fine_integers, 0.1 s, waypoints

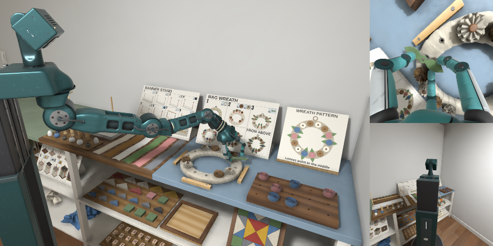R 795 -13 926, 27 -11 -96, -88 38 -29, 45, tips 0 -47 153, 20 11 156, -19 11 155. Base. Camera 244 -962 1535, 29 88 -38, 95 -31 0
79539,-1267,92598,-16299,24683,-3628,4461,0,-4668,15290,1973,1139,15555,-1935,1117,15513,0,0,0

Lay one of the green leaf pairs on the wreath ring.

79546,-1265,91386,-16297,24682,-3612,2964,0,-4680,15291,1536,876,15418,-1508,859,15356,-2,0,0
